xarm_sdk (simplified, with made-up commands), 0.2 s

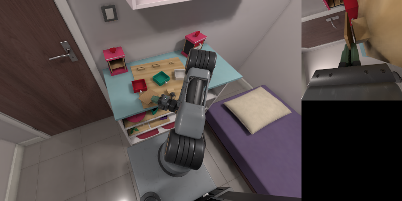R 431 -47 854, 75 65 -13, -11 -7 -99, 4. Base. Camera 6 140 1536, 51 -20 -83, -37 -93 0
arm.set_servo_cartesian([431.2, -47.2, 853.8, -97.4, 1.4, -49.3])
arm.set_gripper_position(32)
base.move(0.0, 0.0, 0.0)

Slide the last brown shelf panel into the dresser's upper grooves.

arm.set_servo_cartesian([442.2, -40.6, 873.6, -97.2, 1.5, -49.8])
arm.set_gripper_position(10)
base.move(0.2, 0.0, 0.0)
